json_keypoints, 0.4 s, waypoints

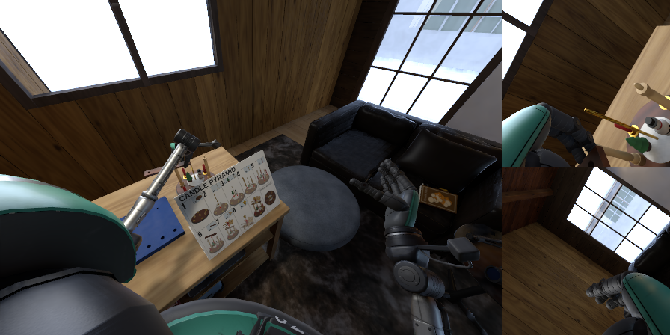R 468 -139 435, 64 75 16, 75 -65 10, 96, tips 15 -12 123, 21 106 124, 4 106 125, -13 107 122, -28 104 102. L 474 500 255, -13 28 -95, -73 -68 -10, 21, tips 15 -29 124, 24 -65 125, 6 -65 125, -10 -42 56, -22 -42 51. Base. Head 22 43. Camera 81 31 736, 67 27 -69, 37 -93 0
{"right": {"points": [391.3, -229.3, 416.1, 424.3, -100.9, 429.4, 511.3, -176.8, 440.8], "thumb": [15.0, -12.0, 123.1], "index": [21.1, 105.7, 124.2], "middle": [4.0, 106.3, 125.3], "ring": [-12.5, 106.7, 121.6], "little": [-28.1, 104.4, 102.2]}, "left": {"points": [490.6, 466.4, 368.7, 459.7, 486.5, 252.7, 489.2, 514.1, 256.7], "thumb": [15.1, -29.4, 124.1], "index": [24.1, -64.9, 125.4], "middle": [5.9, -65.0, 125.3], "ring": [-10.1, -42.4, 55.9], "little": [-22.1, -41.9, 50.9]}, "base": [0.0, 0.0, 0.000], "head": [0.384, 0.749]}

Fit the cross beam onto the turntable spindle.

{"right": {"points": [391.3, -229.5, 416.1, 424.2, -101.0, 429.5, 511.2, -176.8, 440.9]}, "left": {"points": [595.8, 463.0, 386.3, 560.5, 488.7, 273.8, 580.2, 505.6, 274.5], "thumb": [16.9, -49.9, 117.6], "index": [22.7, -54.8, 122.6], "middle": [5.4, -54.9, 121.3], "ring": [-10.6, -41.9, 56.6], "little": [-21.8, -42.0, 50.7]}}
